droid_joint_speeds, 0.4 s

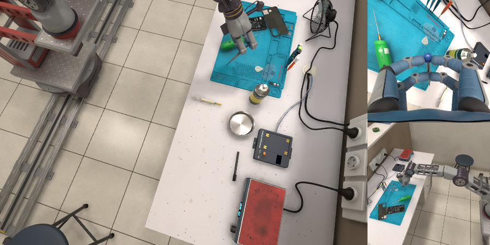R joints 0 57 39 -5 54 55, 1199 -23 130, 49 -7 -87, 50 -80 34, 9, tips 18 -13 130, 18 11 130, -18 6 128, -18 -6 129. Torso joints 222. Base. Camera 1138 -539 773, -11 27 -96, 96 29 -3

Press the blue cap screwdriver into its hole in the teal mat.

[0.00, -0.01, 0.10, 0.08, -0.54, 0.52, 1.00, 0.000, 0.000, 0.000, 0.000, 0.000, 0.000, 0.000, 0.000, 0.000, 0.000, 0.000, 0.000, 0.000, 0.000, 0.000, 0.000]
